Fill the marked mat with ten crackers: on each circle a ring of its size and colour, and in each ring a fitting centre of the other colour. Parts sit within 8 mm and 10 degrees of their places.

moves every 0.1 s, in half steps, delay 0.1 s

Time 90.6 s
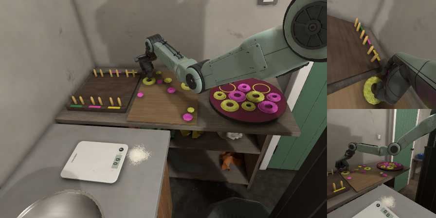C541 R463652499500600500455500589013t522534629i523579631m508553590r487548580e525597400

hold
hold
R502508499
R502518499
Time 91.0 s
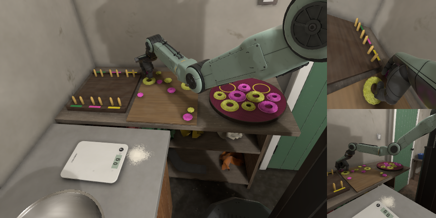C541 R463653499500600500455500589013t522534629i523579631m508553590r487548580e525597400

R501518502
R501512502
R500508500
R499506498
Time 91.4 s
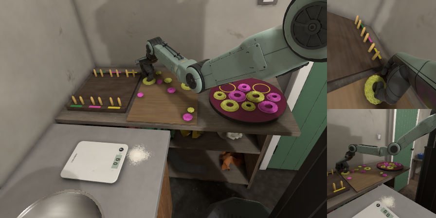C541 R464656500500600500455500589013t522534629i523579631m508553590r487548580e525597400

hold
hold
hold
Rt500503500i500496500
Rt500505500i501495500
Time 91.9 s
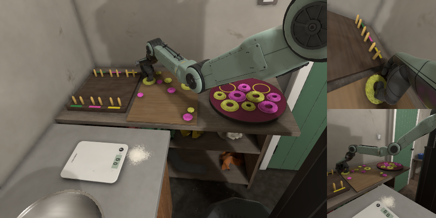C541 R464657499500600500455500589013t522534629i523579631m508553590r487548580e525597400

Ri501494500
Ri501494500
Ri500495500
Rt500498499i500498498
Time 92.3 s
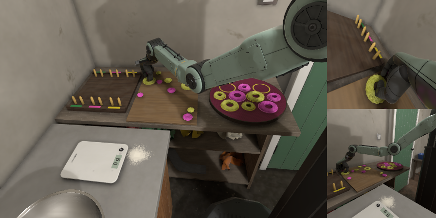C541 R464657499500600500455500589007t522537629i524573632m508553590r487548580e525597400

Rt501501498i501497497m500500497r500501497
Rt501503498i501497497m500499496r500500496
Rt500502499i500499499
Rt500502499i500498499m500500496r500500497
